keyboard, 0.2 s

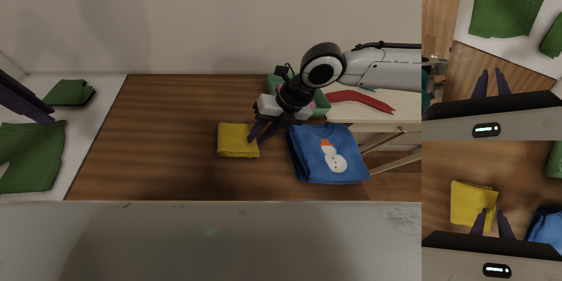R 153 402 254, -19 98 0, 98 19 0, 31. L -386 245 223, 0 100 4, -49 -4 87, 22. Base. Head 0 58. Camera 423, 0 85 53, 100 0 0

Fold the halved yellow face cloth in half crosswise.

R> a2 x6
